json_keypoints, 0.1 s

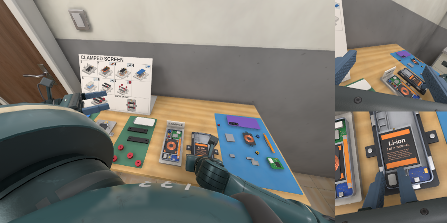R 349 60 41, 53 23 -81, 40 -92 0, 21. L 258 431 250, 87 -49 -7, -48 -86 17, 110. Base. Camera 98 45 513, 61 40 -68, 55 -84 0
{"right": {"points": [285.2, 32.2, 138.6, 340.9, 79.2, 41.0, 357.5, 41.3, 40.9]}, "left": {"points": [154.2, 489.7, 258.2, 227.4, 374.6, 260.7, 289.3, 486.8, 238.9]}, "base": [0.0, 0.0, 0.000]}

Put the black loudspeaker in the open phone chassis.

{"right": {"points": [285.9, 31.6, 137.7, 342.0, 77.4, 40.1, 357.5, 42.0, 40.0]}, "left": {"points": [154.2, 489.7, 258.1, 227.5, 374.6, 260.6, 289.3, 486.9, 238.8]}}
